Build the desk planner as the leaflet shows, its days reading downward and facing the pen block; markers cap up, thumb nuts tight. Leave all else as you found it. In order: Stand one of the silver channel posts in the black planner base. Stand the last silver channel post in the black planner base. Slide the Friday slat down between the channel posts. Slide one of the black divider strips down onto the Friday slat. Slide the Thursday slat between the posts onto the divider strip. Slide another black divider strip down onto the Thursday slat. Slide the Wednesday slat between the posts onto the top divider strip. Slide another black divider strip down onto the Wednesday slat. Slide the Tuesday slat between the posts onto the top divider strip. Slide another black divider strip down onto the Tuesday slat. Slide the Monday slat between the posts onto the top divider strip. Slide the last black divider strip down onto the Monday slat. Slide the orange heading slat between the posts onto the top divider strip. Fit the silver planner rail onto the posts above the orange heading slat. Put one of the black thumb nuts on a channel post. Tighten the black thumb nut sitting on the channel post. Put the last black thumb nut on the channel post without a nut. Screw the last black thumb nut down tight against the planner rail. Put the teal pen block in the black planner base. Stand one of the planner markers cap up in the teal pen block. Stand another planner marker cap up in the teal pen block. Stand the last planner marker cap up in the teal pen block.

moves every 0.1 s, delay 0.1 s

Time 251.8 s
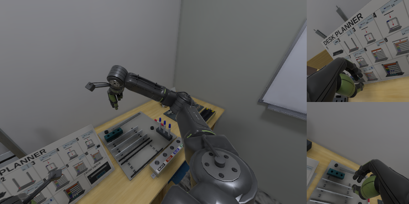C532 R449583373500600501447499585011t515534624i524559626m506559626r490540566l479539559e530566351 L399628279499600499591501458010t515466624i524440625m506441625r490460566l479461560e384573200 E448532

B501472460
B500462446
B499455437
B499452433
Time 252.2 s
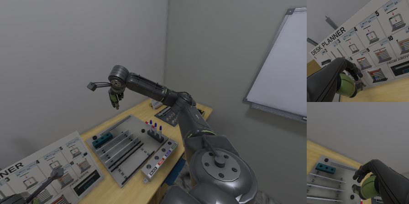C531 R451583375501600502447499585011t515534624i524559626m506559626r490540566l479539559e536566354 L402629281500600500591500458010t515466624i524440625m506441625r490460566l479461560e389573205 E448532

B498453434
B499459442
B499466452
B500476466
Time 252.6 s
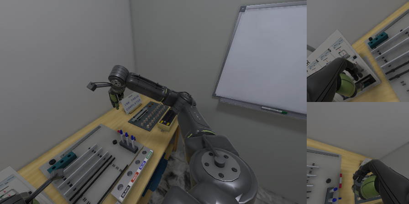C532 R450583374501600501447500585011t515534624i524559626m506559626r490540566l479539559e532566350 L401628279499600499591500458010t515466624i524440625m506441625r490460566l479461560e386572200 E448532

B500488482
hold
hold
hold
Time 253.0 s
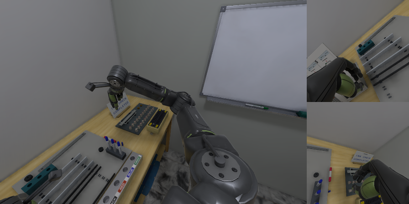C532 R449583373501600501447500585011t515534624i524559626m506559626r490540566l479539559e531566351 L400628279499600499591500458010t515466624i524440625m506441625r490460566l479461560e385572200 E448532

hold
hold
hold
hold
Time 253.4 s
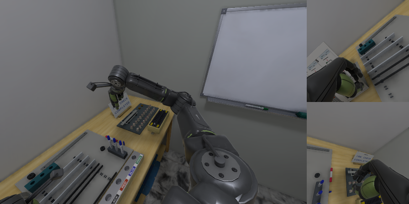C532 R450583374501600501447499585011t515534624i524559626m506559626r490540566l479539559e533566352 L401629280500600500591500458010t515466624i524440625m506441625r490460566l479461560e387573203 E448532

hold
hold
hold
R501499499 E510504
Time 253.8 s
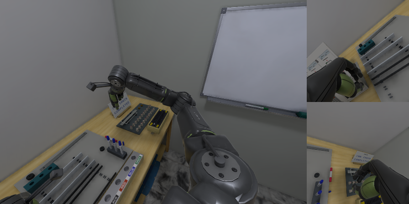C532 R450583374501600501447499585011t515534624i524559626m506559626r490540566l479539559e533566352 L401629280500600500591500458010t515466624i524440625m506441625r490460566l479461560e386573202 E448532

E535513
E568525
E598536
E616543
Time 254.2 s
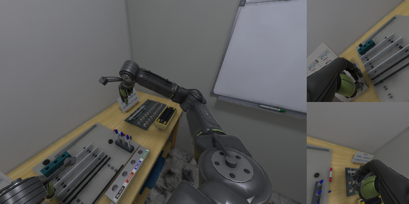C534 R468582380501600501458499591011t515534624i524559626m506559626r490540566l479539559e548565347 L408628292499600500585500447010t515466624i524440625m506441625r490460566l479461560e384572217 E455534

E617544
E600537
E567525
hold
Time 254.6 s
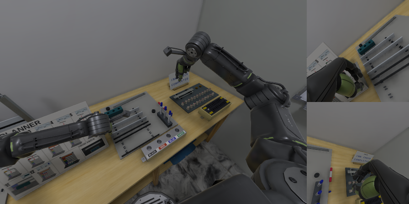C545 R543578379501600501505499600011t515534624i524559626m506559626r490540566l479539559e598561313 L449624330499600500550500414010t515466624i524440625m506441625r490460566l479461560e392568274 E483545

hold
hold
hold
hold
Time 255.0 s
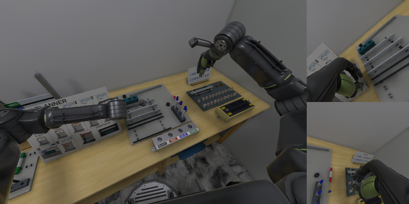C547 R561578373501600500517499599011t515534624i524559626m506559626r490540566l479539559e608560301 L461623336499600500539500408010t515466624i524440625m506441625r490460566l479461560e399567288 E490547

hold
L506503502
L514508505
L523514510
L531518514
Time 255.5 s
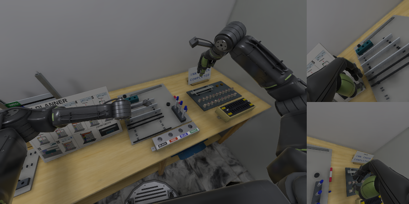C547 R561577373502600500517499599011t515534624i524559626m506559626r490540566l479539559e608560301 L466626338499600500540500408010t515466624i524440625m506441625r490460566l479461560e402568290 E490547

L539522517e540513517
L543525519e546514516
L540524518e545514512
L535520515e539513507
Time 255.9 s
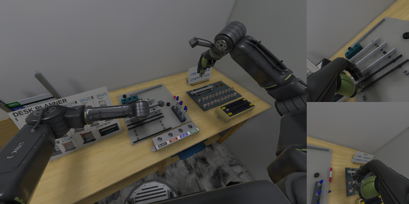C547 R561578373502600500517499599011t515534624i524559626m506559626r490540566l479539559e607560301 L483636346499600500539500408010t515466624i524440625m506441625r490460566l479461560e418574296 E490547

L526514511501500499500e530509504
L516510506
L507504503
hold
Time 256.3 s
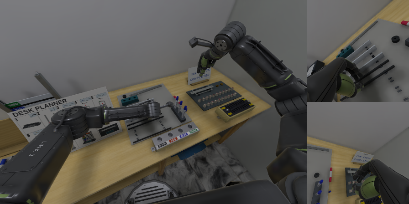C547 R561578373501600500517499599011t515534624i524559626m506559626r490540566l479539559e607560301 L493642351500600500540500408010t515466624i524440625m506441625r490460566l479461560e432579299 E490547

hold
hold
L498508499
L497518500499500499500
L497523500
